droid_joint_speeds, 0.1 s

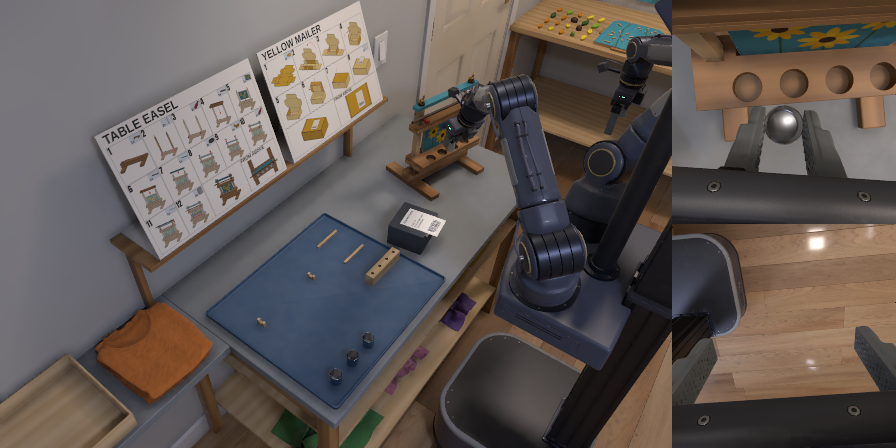R joints 19 -26 -35 119 -29 68 -45, 125 -469 283, 0 0 -100, 0 -100 0, 110. L joints -45 62 1 73 -38 38 47, 514 -213 189, 41 -20 -89, -39 -92 2, 29. Torso joints 552. Base. Camera -70 1116 1159, 45 -57 -69, -79 -62 0

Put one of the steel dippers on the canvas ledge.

[0.00, 0.00, 0.00, 0.00, 0.00, 0.00, 0.00, 0.00, -0.37, 0.70, -0.14, -1.02, 0.08, 0.41, 0.36, 1.00, 0.000, 0.000, 0.000, 0.00]
